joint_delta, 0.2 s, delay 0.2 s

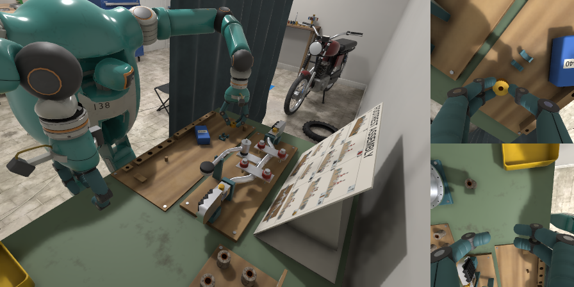R joints 96 80 -80 112 101 -83 -124, 428 -268 994, 0 0 -100, -100 6 0, 34, tips 0 -26 130, 12 25 131, -12 25 130. L joints 78 83 -76 114 90 -75 87, 414 319 895, 1 0 -100, -79 -61 0, 18, tips 0 18 145, 12 -18 146, -12 -17 146. Torso joints 473. Base. Camera 763 -406 1346, -41 71 -57, 83 55 9

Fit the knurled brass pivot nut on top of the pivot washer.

Rt500500499i500500500m500500500 L576381526407530415800485t500487495i500511497m500511497 B500500500
